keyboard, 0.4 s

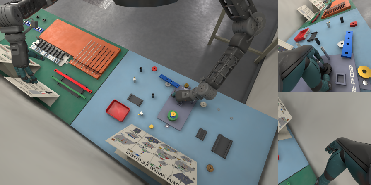R -507 563 379, 0 100 0, -6 0 -100, 96, tips 15 -12 123, 21 106 124, 4 106 125, -13 107 122. L 166 955 375, 2 99 14, 100 -1 -5, 18, tips 18 -24 107, 18 -68 108, 6 -45 63, -10 -43 56. Base. Camera 974, -9 91 40, 100 10 0

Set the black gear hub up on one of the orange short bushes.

L> r8 z5 thumb -2 16 5 index -2 -18 7
